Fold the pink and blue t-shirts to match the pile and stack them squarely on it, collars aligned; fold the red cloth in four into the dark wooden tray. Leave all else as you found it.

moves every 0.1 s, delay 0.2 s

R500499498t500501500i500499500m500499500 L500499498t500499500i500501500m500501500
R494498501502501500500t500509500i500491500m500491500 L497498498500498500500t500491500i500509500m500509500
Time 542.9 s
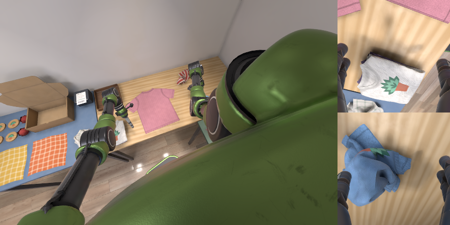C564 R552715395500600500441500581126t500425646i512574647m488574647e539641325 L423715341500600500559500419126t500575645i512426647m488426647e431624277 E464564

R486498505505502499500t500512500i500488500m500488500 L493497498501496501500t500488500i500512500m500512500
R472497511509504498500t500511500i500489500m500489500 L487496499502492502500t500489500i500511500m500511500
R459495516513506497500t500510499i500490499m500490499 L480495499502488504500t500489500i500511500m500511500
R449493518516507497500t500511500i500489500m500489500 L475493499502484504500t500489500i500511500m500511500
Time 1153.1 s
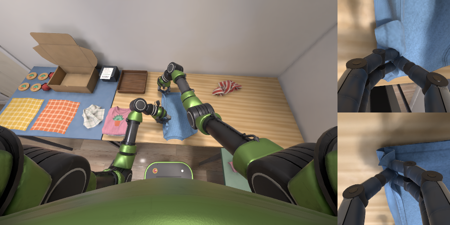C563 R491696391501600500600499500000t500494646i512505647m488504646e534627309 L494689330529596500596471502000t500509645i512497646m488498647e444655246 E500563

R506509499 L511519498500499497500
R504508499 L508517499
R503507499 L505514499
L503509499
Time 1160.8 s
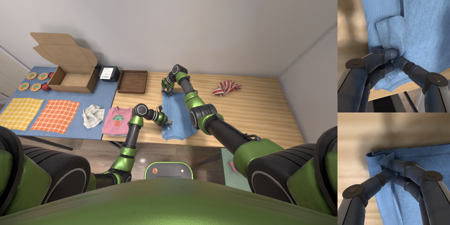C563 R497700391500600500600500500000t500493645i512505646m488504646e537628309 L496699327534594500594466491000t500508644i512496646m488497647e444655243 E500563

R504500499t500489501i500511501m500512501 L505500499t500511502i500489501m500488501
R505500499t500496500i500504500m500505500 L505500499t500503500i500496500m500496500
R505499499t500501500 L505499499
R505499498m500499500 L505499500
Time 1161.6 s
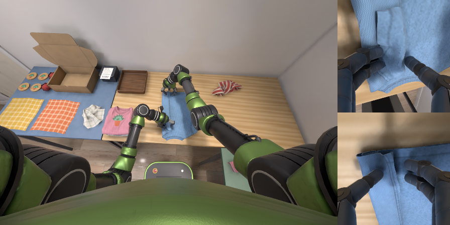C563 R500700391500600500600500500030t500476645i512523646m488523646e539629308 L498699327534594500594466491031t500525645i512476646m488476646e444655244 E500563

R509498499 L516499502
R511499499 L519499502
R512498499 L522498503
R513498499 L523498503
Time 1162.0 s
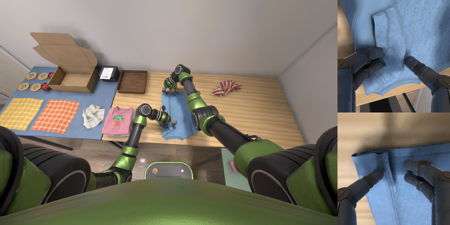C563 R502700391500600500600500500030t500476645i512523646m488523646e540630308 L501699327534594500594466491031t500525645i512476646m488476646e444655245 E500563

R513497499 L523497504
R512496499 L523496503
R513494499 L522494503
R513489499 L519489501
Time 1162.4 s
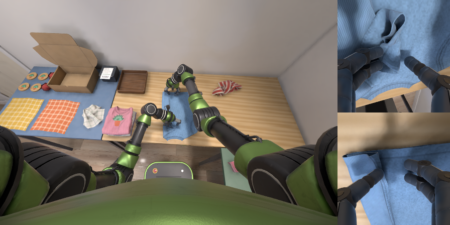C563 R506699391500600500600500500030t500476645i512523646m488523646e541631307 L508699329534594500594466491031t500525645i512476646m488476646e445655248 E500563

R514484498 L515483500
R514478498 L507477500
R515473498 L497473499
R515470499 L486470499
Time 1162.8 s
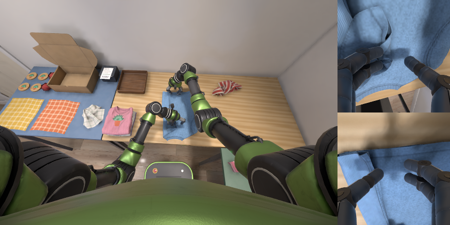C563 R510697391500600500600500500030t500476645i512523646m488523646e543632306 L515696330534594500594466491031t500525645i512476646m488476646e447655251 E500563

R515471499 L479470499
R511479499 L481478499
hold
hold
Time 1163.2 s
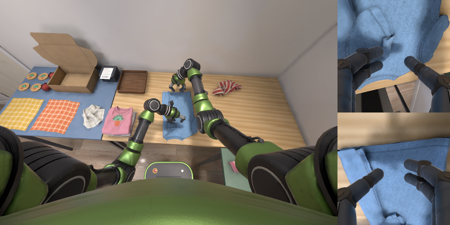C563 R515688391500600500600500500030t500476645i512523646m488523646e545633305 L512687330534594500594466491031t500525645i512476646m488476646e446655251 E500563

hold
R500499499
hold
R500498496t500498500i500502500m500502500 L496498500500499501500t500502500i500499500m500498500
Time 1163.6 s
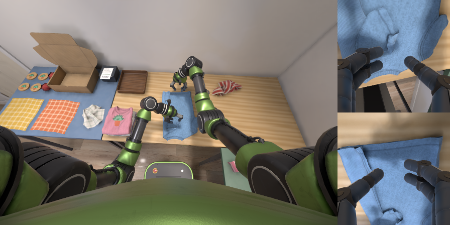C563 R516685391500600500600500500030t500476645i512523646m488523646e546633305 L509684330534594500594466491031t500525645i512476646m488476646e446655251 E500563

R501498492 L488497503500498502500
R503497487501499500500 L477495507499496504500
R505497481501498500500 L465494512498493506500i500499500
R506496477500497500500 L458493516498492507500
R506497474500497500500 L456494520497491508500
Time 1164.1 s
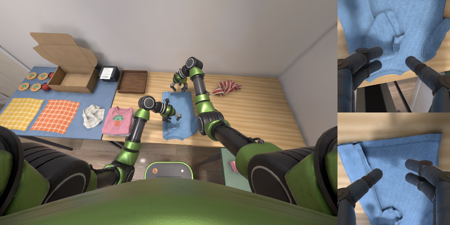C563 R517685389500600500600500500033t500474645i512525646m488525646e546634304 L505683331532595500595468494034t500526645i512476646m488475646e446655251 E500563

R506497474500497499500 L459495523498491508500
R505498474500496499500 L463496527498491508500
R502499473500495499500 L466498530498491508500
R497501472501495500500 L468500534498492508500
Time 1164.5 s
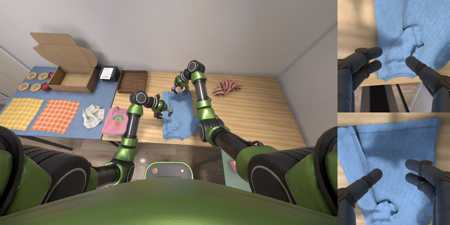C563 R519684381500600501600500504034t500474645i512525646m488525646e548639297 L491682338524597500597476504034t500527645i512475646m488475646e446654254 E500563

R491501471502494500500 L470502538499492508500
R486502470502494500500 L471503541499493507500
R483503470502493500500 L473504543500493507500
R481504469502493500500 L474505545500493507500
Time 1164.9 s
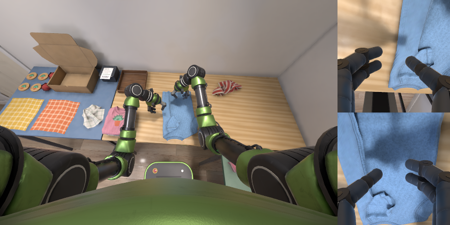C563 R518684372500600502600500510034t500474645i512525646m488525646e548644290 L481682349516599500598484514034t500527645i512475647m488475646e446653262 E500563

R483505469502494500500 L477506545500493507500
R487505470502494500500 L481506545500493507500
R493505470501494500500 L487506543500493506500
R498504471500493500500 L494506542500494505500
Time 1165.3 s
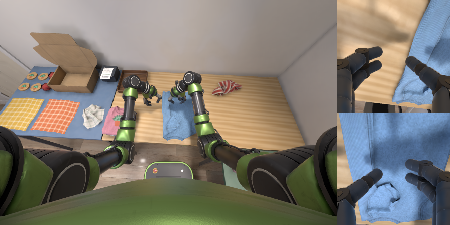C563 R512686363500600505599499517034t500474645i512525646m488525646e547647281 L472684363509600500597491521034t500527645i512475647m488475646e446650274 E500563

R501505471500493500500 L502506542500494504500
R503505470500492500500 L511507542501495503500
R504506469500492501500 L520507543501495503500
R504506469500492501500 L527508543501495503500
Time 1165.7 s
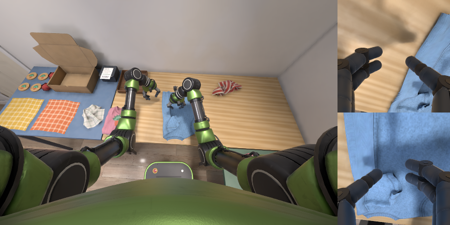C563 R511687354500600506597499524034t500474645i512525646m488525646e548650274 L470686377504600499596497528034t500527645i512475646m488475646e446645286 E500563

R505506472499493501500 L530507540501496503500
R504506476499495500500 L528506533501497502500
R503504483499496500500 L521504523501498501500
R502502490500498500500 L512502512
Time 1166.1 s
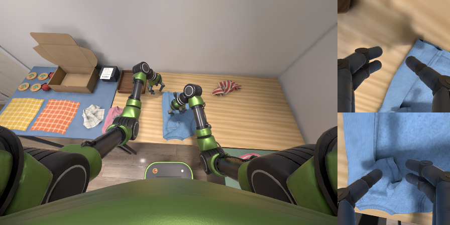C563 R512689345499600506595500532034t500474645i512525646m488525646e550652266 L478689391500600499594500533034t500527645i512475647m488475646e450638298 E500563

L505500504501499500500
hold
hold
hold
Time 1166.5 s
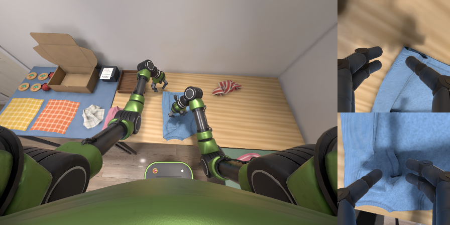C563 R513690341498600505594500535034t500474645i512525646m488525646e550653262 L482690396500600500594500534034t500527645i512475646m488475646e453633304 E500563

B500500496
B500501484
R500499499 B500502466
B500503450
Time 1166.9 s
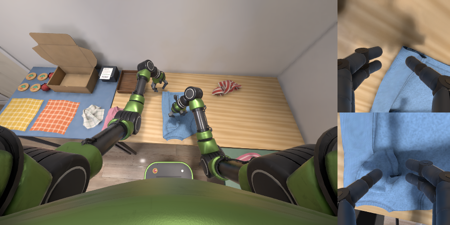C563 R513690341498600505594500535034t500474645i512525646m488525646e550653262 L482690396500600500594500535034t500527645i512475647m488475646e453634304 E500563

B500503438
B501503432
B501504430
B500504435
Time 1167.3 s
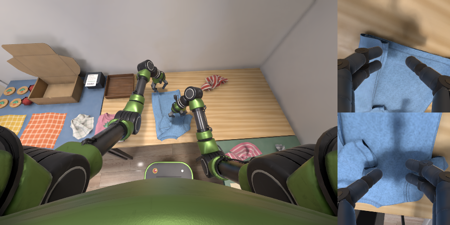C563 R513690341498600505594500535034t500474645i512525646m488525646e550653263 L482690396500600500594500535034t500527645i512475647m488475646e451634303 E500563

B500503446
B500502461
B500501478
hold
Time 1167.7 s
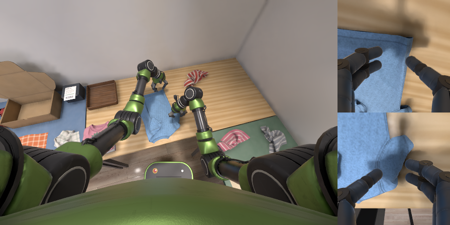C563 R513690341498600505594500535034t500474645i512525646m488525646e550653263 L482690396500600500594500535034t500527645i512475647m488475646e452634303 E500563

hold
L500500499 B500500500
R499503499499502500500 L500503499
R499507499498504500500 L501507500
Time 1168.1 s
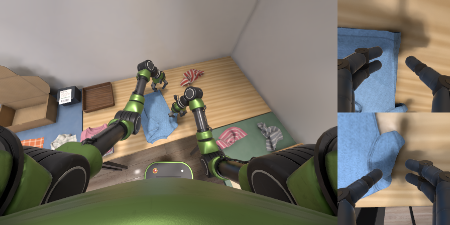C563 R513690341498600505594500535034t500474645i512525646m488525646e550653262 L482690396500600500594500535034t500527645i512475647m488475646e453634304 E500563

R499512500496507499500 L502512500
R499517500495509499500 L502516501
R499519500496509499500 L502520501
R500520499498507499500 L501521500
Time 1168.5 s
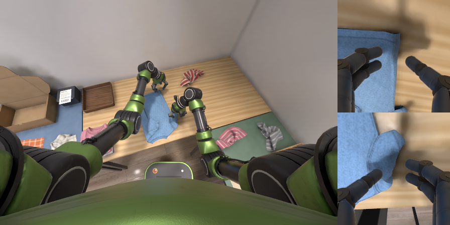C563 R513693341499600503595500530034t500474645i512525646m488525646e550653262 L482693396500600500594500535034t500527645i512475647m488475646e453633304 E500563

R500517499500505499500 L501518499
R500514499500503500500 L501514499
R500508499500502500500
R500504499 L500503499
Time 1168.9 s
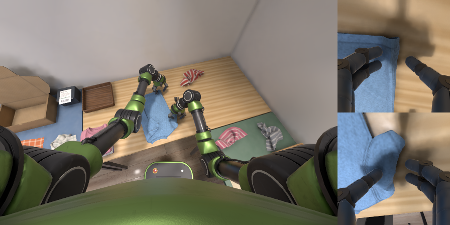C563 R513699341500600500597500522034t500474645i512525646m488525646e550653262 L483699396500600500594500535034t500527645i512475646m488475646e453632305 E500563

hold
hold
hold
hold
R500500499 L500501499
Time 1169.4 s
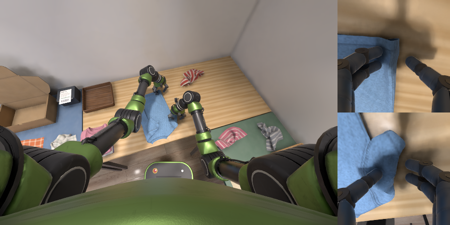C563 R513701341500600500598500521034t500474645i512525646m488525646e550653262 L483701397500600500594500535034t500527645i512475646m488475646e453632306 E500563

R500501499 L500502499
L500503499
R500501499 L500502499
L500502499
R500501499 L500503499
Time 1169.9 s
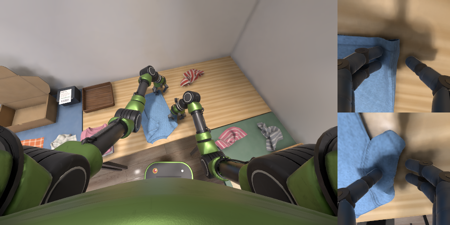C563 R513701341500600500598500521034t500474645i512525646m488525646e550653262 L483702397500600500594500535034t500527645i512475646m488475646e453632306 E500563

L500503499
L500503499
R500501500 L500504499
R500501500 L500503499
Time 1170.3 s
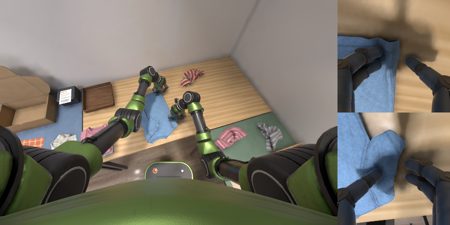C563 R513701341500600500598500521034t500474645i512525646m488525646e550653262 L483702397500600500594500535034t500527645i512475646m488475646e454632306 E500563

R500501500 L500502499m500501501
R500501500 Li500500501
hold
hold
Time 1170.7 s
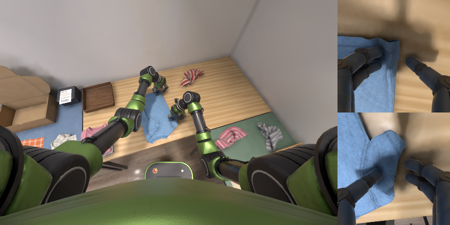C563 R513702342500600500598500521034t500474645i512525646m488525646e550653262 L483703397499600500594501535034t500527645i512475646m488475646e454631307 E500563

hold
hold
R500501499t500499501
R500502499
R500503499
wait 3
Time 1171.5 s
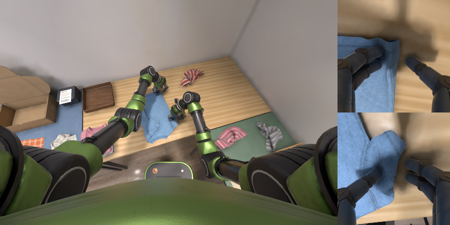C563 R513702342500600500598500521034t500474646i512525646m488525646e550653262 L483702397499600500594501535034t500527645i512475647m488475647e454631307 E500563

Li500499501
hold
Rt500498500
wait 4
Rt500504500i500495500m500496500 L499502498t500495500i500505500m500506500
R498501499 L498502498i500506500
R497501499m500496500 Lt500495500
R497501499t500504500i500495500m500496500 L498502498t500495500i500505500m500506500
R497501499t500504500i500495500m500496500 L498502497t500495500i500505500m500505500
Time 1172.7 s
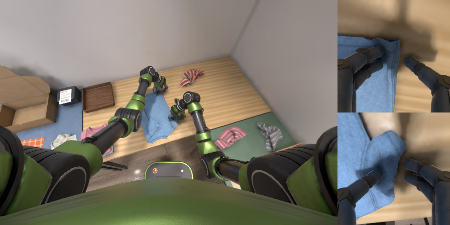C563 R512702342500600500598500521029t500476645i512522647m488522646e550653262 L483702397499600500594501535028t500523645i512478647m488478647e454632307 E500563

R497501499i500495500m500496500 L498502497t500495500i500505500m500505500
R497501498t500504500i500495500m500496500 L498502497t500495500i500505500m500505500
R497502498i500495500m500496500 L498502497t500495500i500505500m500505500
R497502498t500503501i500495500m500496500 L498502497t500495500i500504500m500505500
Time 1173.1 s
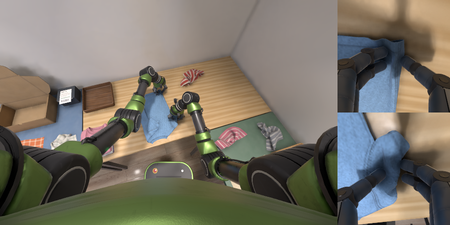C563 R511702342500600500598500521020t500480645i512517647m488518646e550653262 L482702397500600500594500535017t500518645i512483646m488483647e453632306 E500563

R497502498t500503501i500495500m500496500 L498502497t500495500i500504500m500505500
R497502498t500503501i500495500m500496500 L498502498t500495500i500504500m500505500
R497502498t500504500i500495500m500496500 L498503498t500495500i500504500m500505500
R497502499t500504500i500495500m500496500 L498503498t500495500i500504500m500505500
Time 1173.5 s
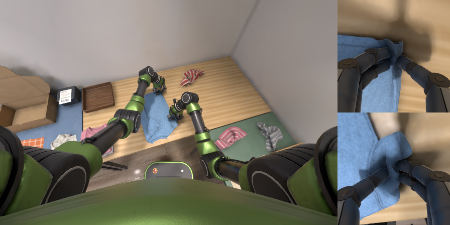C563 R510702341500600500598500521011t500485645i512512647m488514646e550653262 L481702397500600500594500535007t500512646i512488646m488488646e453632306 E500563

Rt500504500i500495500m500495500 Lt500495500i500504500m500504500
Rt500503501i500495500m500495500 L499502498t500494499i500504500m500505500
Rt500503501i500494500m500495500 Lt500497499i500504500m500505500
R501502499t500502500m500495500 Lt500498499i500505500m500501500
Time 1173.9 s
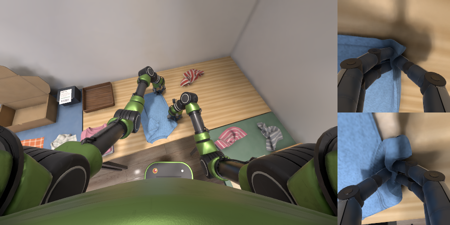C563 R509702341500600500598500521002t500489645i512507647m488509647e550653262 L481702396500600500594500535000t500508646i512492646m488492647e453633306 E500563

Rt500499500m500495500 Li500506500
R501502499m500494500 Li500506500
Rt500507497i500492496m500495497 Lt500491496i500505498m500506498
Rt500519491i500484491m500488492 Lt500480490i500513493m500515494
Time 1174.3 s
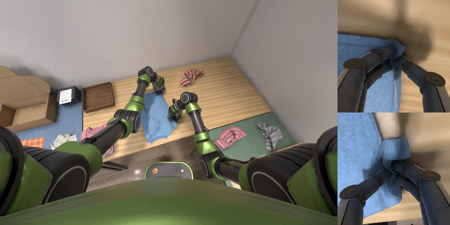C563 R509702341500600500598500521000t500489646i512504648m488505647e550653262 L481702397500600500594500535000t500509647i512494647m488493647e452633306 E500563

Rt500528484i500476486m500481488 Lt500470481i500521487m500522488
Rt500530482i500475485m500478487 Lt500468479i500523486m500524486
Lm500523487
Li500523487
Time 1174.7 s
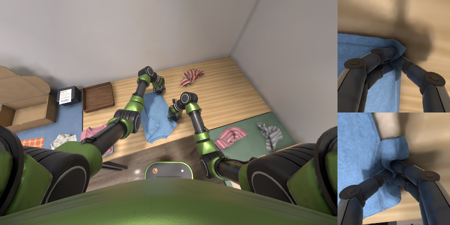C563 R509702341500600500598500521000t500491645i512503647m488504646e550653262 L481702396500600500594500535000t500507646i512495646m488496646e452633305 E500563

Rt500528483 Lt500470480
hold
R500500499 L500501498
R500497499 L500499498
R500492498500499501500 L499496497
R499486497500499502500 L498492497
R497482496499498504500 L497489496
R494480495499497505500 L495485496
R492480494498496506500 L492485495
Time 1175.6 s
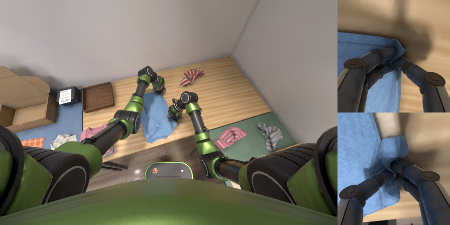C563 R509701340499600500598501522000t500491645i512502647m488504646e550653261 L480702396500600500594500535000t500507646i512495646m488496646e452633304 E500563

R489481494498496506500 L489485495
R487484493498496507500 L487486494
R485486492498495508500 L485488494
R484489491498495508500 L484490494
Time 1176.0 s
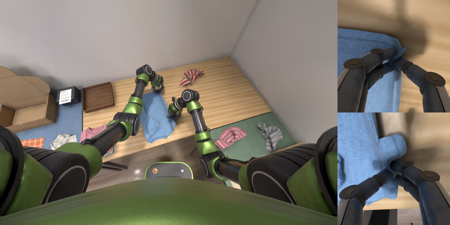C563 R507694339493600498597507525000t500491645i512502647m488504646e550653262 L478697395500600500594500535000t500507645i512495646m488496646e451635302 E500563

R482491491497495508500 L483492493
R481495490497495508500 L482494492
R481498490498495508500 L481497492
R482501490498495509500 L480500492
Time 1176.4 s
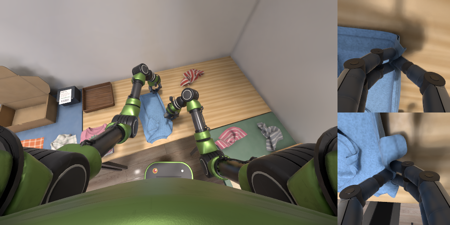C563 R502690337485599495594516530000t500491645i512502647m488503646e550653263 L473694393500600500594500535000t500507645i512495646m488496646e449637300 E500563

R482504490498495509500 L480503492
R483507490498495509500 L480506492499500500500
R483510490499495508500 L482508493
R485512491500495507500 L483510493
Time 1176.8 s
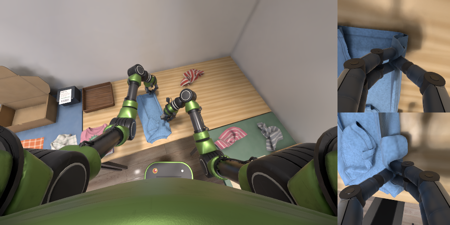C563 R495690334476597491590525535000t500491645i512502647m488503646e549653263 L467694390500600500594500535000t500507645i512495646m488496646e447639298 E500563

R487515492500495505500 L486512493
R490516494500496504500 L489513494
R493515496500497502500 L492512496
R496511497501498501500 L495510498
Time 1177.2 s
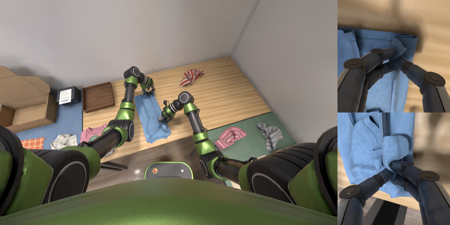C563 R490694331469595489586532539000t500491645i512502647m488503646e549653262 L462697388500600499594500535000t500507645i512495646m488496646e444640296 E500563

R498506498m500479488
hold
R500501499
hold
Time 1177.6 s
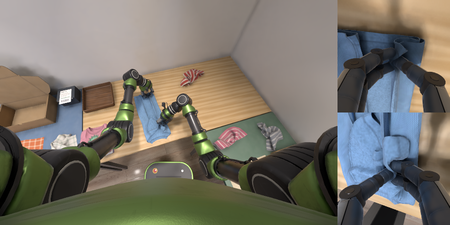C563 R488698330468594489584534542000t500491645i512502647m488503646e549653262 L459701388500600499594500535000t500507645i512495646m488496646e444640295 E500563

hold
L501498499501500500500
Rt500521487i500483489m500485491 L501497500t500477486i500517491m500515491
R499500499499499501500t500504496i500501496m500502497 Lt500496495i500500497m500499497
R498500499t500488500i500517499m500517500 L500497499t500514499i500485500m500484500
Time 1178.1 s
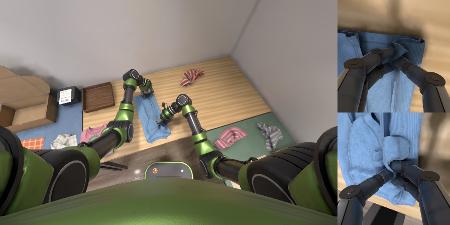C563 R488699330468594489584534542000t500491645i512502647m488503646e549653262 L459701388500600499594500535000t500507645i512495646m488496646e444640295 E500563

R497500499t500484502i500520500m500519501 L499498499t500518501i500482501m500481501
R497500498500500500500t500482503i500521501m500519502 L497499498t500520502i500482502m500480502
R496500497t500491501i500510501m500509501 L497499498t500509501i500491501m500491501
R496499497t500498500 L496498497t500502500i500498500
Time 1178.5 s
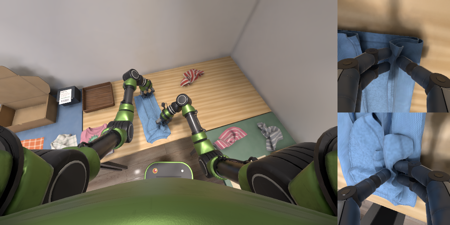C563 R487699330468594488584535542014t500484644i512514646m488515645e549653263 L459700388500600500594500535014t500516644i512485646m488485646e444640295 E500563

R495499498i500499500m500499500 L496498497m500501500
R495499498m500499500 L496499497t500497499i500503499m500502499
R493499498 L495499498t500493498i500506499m500505499
R492499498 L495498497t500491497i500507498m500507498
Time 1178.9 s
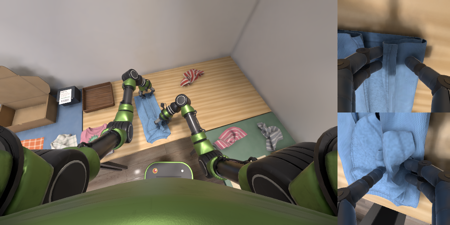C563 R486699330468594488584534542031t500475645i512524646m488524646e548653262 L458700387500600500594500535031t500525645i512477647m488476647e443641295 E500563

R488498497 L493498497t500501501i500498501m500499501
R485498496 L492498496t500505502i500496501m500497501
R482498495 L490498495t500506502
R479497495 L489497495
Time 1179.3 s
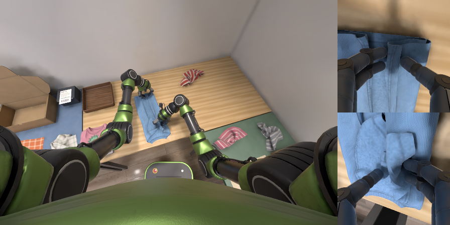C563 R483698329468594488584534542030t500476645i512523646m488523646e548653263 L457699387500600500594500535020t500518643i512482645m488481645e443641294 E500563

R478497495 L489497495
R477496494 L489495495
R478495494 L489493495
R479493493 L488490494
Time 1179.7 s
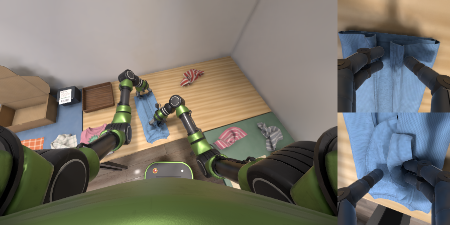C563 R477698328468594488584534542030t500476645i512523646m488523646e546653264 L453699386500600500594500535029t500524645i512477647m488477646e441642293 E500563

R482489494 L487486494
R487484494 L485481494
R497478495 L483477493
R508473497 L480474492
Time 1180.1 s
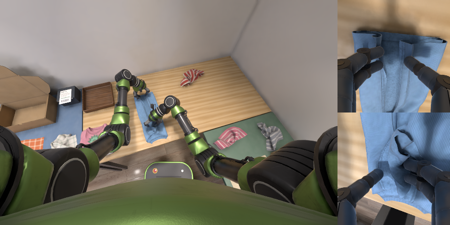C563 R470696326468594488584534542030t500476645i512523646m488523646e544652264 L449696384500600500594500535030t500524645i512477647m488477646e440642291 E500563

R522471498 L478474490
R531472499 L476475490
R527480499 L482482492
R517489499
